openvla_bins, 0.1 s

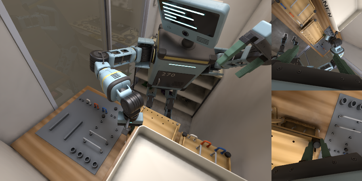R -34 198 641, -10 72 68, -100 -6 -7, 23. L 302 -72 399, -52 61 60, -84 -25 -48, 110. Base. Camera 780, 10 -71 -70

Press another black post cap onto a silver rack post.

128 128 128 128 128 128 0 128 128 128 128 128 128 255 128 128 128
